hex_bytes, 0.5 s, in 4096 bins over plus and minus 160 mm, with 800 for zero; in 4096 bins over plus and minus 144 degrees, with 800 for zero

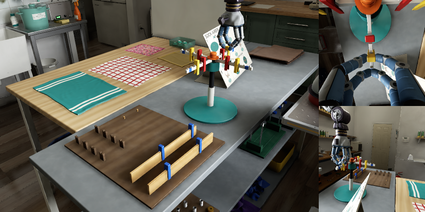R 291 373 1175, 0 100 1, -71 0 70, 11, tips 19 -14 145, 18 13 146, -18 2 143, -18 -7 143. Base. Camera 1499, -2 49 87, 100 4 0

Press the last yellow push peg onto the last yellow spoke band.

8077FA7C3800800800E7F80466B8E781AA459B48009E298680061E96B800800800
